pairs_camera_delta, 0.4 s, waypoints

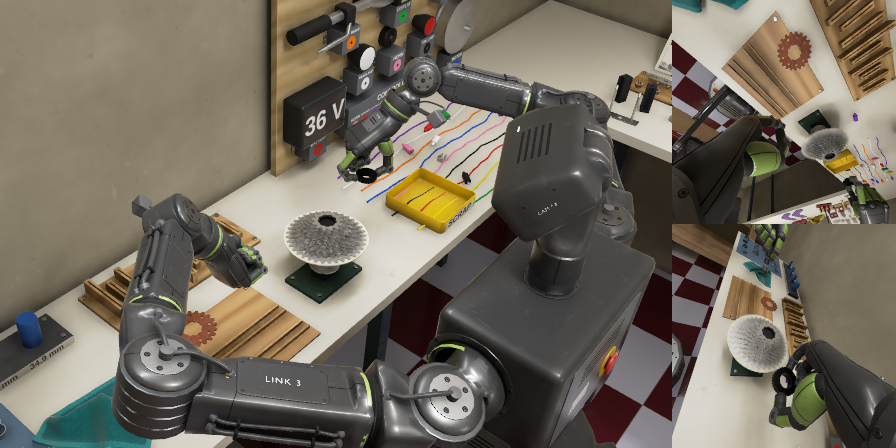R 56 -85 1527, -5 77 63, -92 21 -32, 21, tips 17 22 106, 17 71 107, 6 45 62, -10 42 56, -22 42 51. L -121 33 1284, 64 -28 72, 10 -90 -43, 0, tips 32 -78 94, 29 -110 121, 5 -40 64, -10 -37 59, -22 -38 55. Base. Camera 1067, 5 -77 -63

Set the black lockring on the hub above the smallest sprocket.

R: position x=-45 y=+33 z=-45 rotation rx=+1.0 ry=-18.6 rz=-15.2 grip=-15 thumb thumb_x=+1 thumb_y=+10 thumb_z=-3 index index_x=+2 index_y=-11 index_z=-4 middle middle_x=+0 middle_y=+0 middle_z=+0 ring ring_x=+0 ring_y=-1 ring_z=+1 little little_x=+0 little_y=+0 little_z=+0 | L: position x=+0 y=+0 z=+0 thumb thumb_x=+0 thumb_y=+0 thumb_z=+0 index index_x=+0 index_y=+0 index_z=+0 middle middle_x=+0 middle_y=+0 middle_z=+1 ring ring_x=+0 ring_y=+0 ring_z=+0 little little_x=+0 little_y=+1 little_z=+0 | base forward=+0 left=+0 turn_left=+0.0
